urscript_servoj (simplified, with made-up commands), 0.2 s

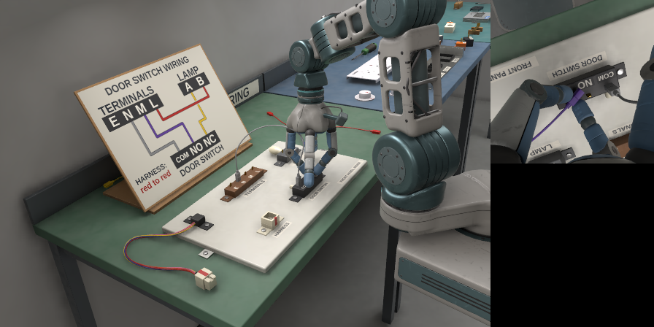R joints -55 73 4 121 -11 62 -44, 427 91 55, -9 13 -99, 81 58 0, 7, tips 0 -12 157, 120 0 141, 0 13 157, -121 0 141. Torso joints 526. Base. Camera -187 862 601, 65 -60 -47, -70 -71 -8
servoj([-0.9580, 1.2657, 0.0612, 2.1201, -0.1995, 1.0820, -0.7595])
rq_move(245)
set_thumb([0.000, -0.012, 0.157])
set_index([0.120, 0.000, 0.141])
set_middle([0.000, 0.013, 0.157])
set_ring([-0.121, 0.000, 0.141])
set_torso([0.526])
set_base([0.000, 0.000, 0.0000])

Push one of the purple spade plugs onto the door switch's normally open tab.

servoj([-0.9816, 1.2609, 0.0222, 2.1177, -0.1578, 1.0909, -0.7165])
rq_move(251)
set_index([0.120, 0.000, 0.142])
set_middle([0.000, 0.011, 0.156])
set_ring([-0.120, 0.000, 0.142])
set_base([0.000, 0.000, 0.0002])
